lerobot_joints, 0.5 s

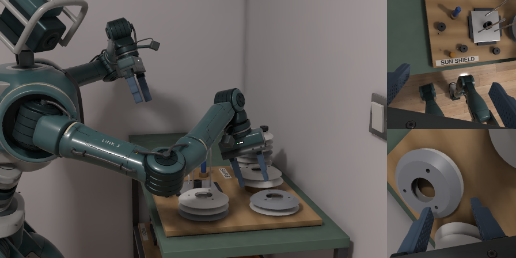R joints 71 33 -57 89 -125 104 -24, 571 -213 84, 29 -12 -95, -87 39 -31, 52. L joints 93 44 -54 129 101 -100 67, 344 110 240, 28 -29 -92, -38 -91 17, 110. Torso joints 325. Base. Camera 77 -1545 582, 24 94 -25, 97 -24 0
{"right_j1.pos": 70.7, "right_j2.pos": 33.2, "right_j3.pos": -57.2, "right_j4.pos": 88.9, "right_j5.pos": -125.2, "right_j6.pos": 103.8, "right_j7.pos": -23.5, "right_grip.pos": 48, "left_j1.pos": 93.3, "left_j2.pos": 44.2, "left_j3.pos": -53.7, "left_j4.pos": 129.4, "left_j5.pos": 101.5, "left_j6.pos": -100.0, "left_j7.pos": 66.7, "left_grip.pos": 100, "t1.pos": 324.8, "forward.pos": 0.0, "left.pos": 0.0, "turn_left.pos": 0.0}

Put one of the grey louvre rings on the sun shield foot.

{"right_j1.pos": 71.5, "right_j2.pos": 34.2, "right_j3.pos": -59.7, "right_j4.pos": 88.8, "right_j5.pos": -124.6, "right_j6.pos": 102.9, "right_j7.pos": -19.8, "right_grip.pos": 48, "left_j1.pos": 93.4, "left_j2.pos": 44.1, "left_j3.pos": -53.7, "left_j4.pos": 129.3, "left_j5.pos": 101.5, "left_j6.pos": -100.1, "left_j7.pos": 66.7, "left_grip.pos": 100, "t1.pos": 324.3, "forward.pos": 0.0, "left.pos": 0.1, "turn_left.pos": 0.0}
